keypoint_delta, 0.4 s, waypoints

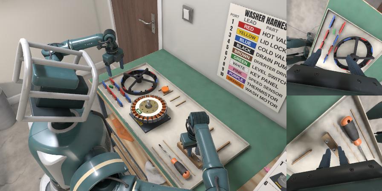R 153 824 531, -1 100 1, -98 -1 -19, 24. L -208 724 1022, 0 100 -1, 68 1 74, 80. Base. Camera 878, -5 67 74, 100 7 0

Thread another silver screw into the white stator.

R500504500477500496523501504 L500500500 B500500500
